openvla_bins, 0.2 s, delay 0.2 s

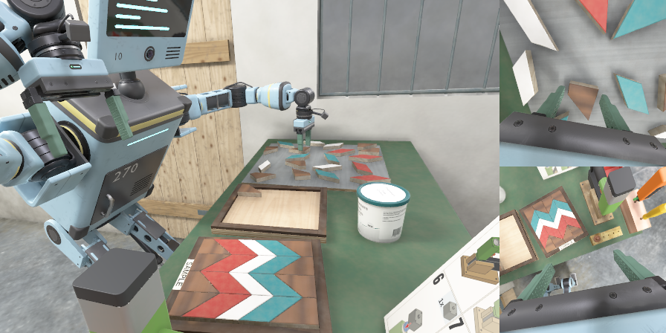R -242 -43 468, 33 93 14, -42 28 -86, 110. L 237 -92 1297, 6 93 37, -56 34 -75, 65. Base. Camera 444, -7 -93 -36

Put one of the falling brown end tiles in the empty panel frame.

128 128 128 128 128 128 255 128 130 129 128 128 128 152 128 128 128
